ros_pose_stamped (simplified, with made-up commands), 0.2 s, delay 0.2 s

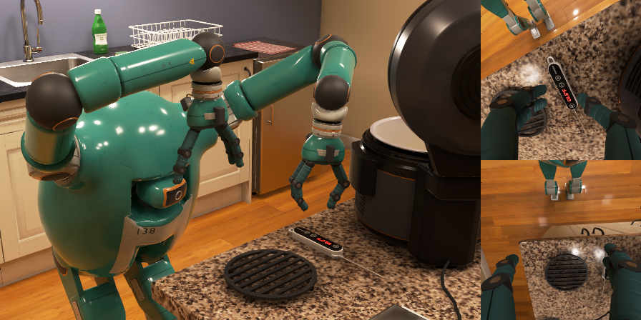R 371 -35 187, 0 0 -100, 0 100 0, 126, tips 0 -75 146, 12 74 147, -12 74 147. L 493 159 96, -1 -12 -99, 48 87 -11, 46, tips 0 34 146, 12 -29 147, -12 -29 147. Camera 1292 -765 645, -70 62 -35, 66 75 1
right_pose: {position: {x: 0.3705, y: -0.0345, z: 0.1865}, orientation: {x: 0.000, y: 1.000, z: 0.001, w: 0.000}}
right_gripper: {position: 0.1261}
right_thumb: {thumb_x: 0.0000, thumb_y: -0.0749, thumb_z: 0.1456}
right_index: {index_x: 0.0115, index_y: 0.0736, index_z: 0.1467}
right_middle: {middle_x: -0.0115, middle_y: 0.0736, middle_z: 0.1467}
left_pose: {position: {x: 0.4925, y: 0.1586, z: 0.0957}, orientation: {x: 0.248, y: 0.967, z: -0.057, w: 0.012}}
left_gripper: {position: 0.0459}
left_thumb: {thumb_x: 0.0000, thumb_y: 0.0338, thumb_z: 0.1456}
left_index: {index_x: 0.0115, index_y: -0.0292, index_z: 0.1466}
left_middle: {middle_x: -0.0115, middle_y: -0.0292, middle_z: 0.1466}

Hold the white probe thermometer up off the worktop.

right_pose: {position: {x: 0.3705, y: -0.0346, z: 0.1864}, orientation: {x: 0.000, y: 1.000, z: 0.001, w: 0.000}}
left_pose: {position: {x: 0.5209, y: 0.1554, z: 0.0636}, orientation: {x: 0.019, y: 0.997, z: -0.079, w: 0.003}}
left_gripper: {position: 0.0467}
left_thumb: {thumb_x: 0.0000, thumb_y: 0.0323, thumb_z: 0.1458}
left_index: {index_x: 0.0115, index_y: -0.0311, index_z: 0.1470}
left_middle: {middle_x: -0.0115, middle_y: -0.0311, middle_z: 0.1470}
